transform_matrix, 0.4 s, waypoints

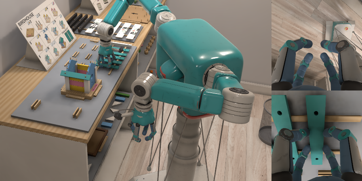R 310 -455 29, 0 0 -100, 98 21 0, 38, tips 0 -26 123, 25 0 122, 0 25 123, -25 0 123. L 387 359 216, 0 0 -100, 70 -72 0, 26, tips 0 19 123, 20 0 123, 0 -20 123, -20 0 124. Base. Camera 743 1270 1083, -28 -78 -57, -95 31 4
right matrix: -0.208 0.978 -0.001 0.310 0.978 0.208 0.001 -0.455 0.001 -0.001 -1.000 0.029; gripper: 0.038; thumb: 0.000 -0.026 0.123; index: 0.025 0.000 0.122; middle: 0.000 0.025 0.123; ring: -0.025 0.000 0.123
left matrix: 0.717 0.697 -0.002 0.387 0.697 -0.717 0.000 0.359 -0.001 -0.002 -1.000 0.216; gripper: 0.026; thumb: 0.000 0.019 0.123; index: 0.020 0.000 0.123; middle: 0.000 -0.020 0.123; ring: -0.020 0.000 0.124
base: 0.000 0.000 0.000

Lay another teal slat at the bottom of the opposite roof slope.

right matrix: -0.208 0.977 0.034 0.322 0.977 0.207 0.048 -0.447 0.040 0.043 -0.998 0.075; gripper: 0.022; thumb: 0.000 -0.017 0.119; index: 0.011 0.000 0.117; middle: 0.000 0.011 0.117; ring: -0.011 0.000 0.117
left middle: 0.000 -0.021 0.123; ring: -0.020 0.000 0.123
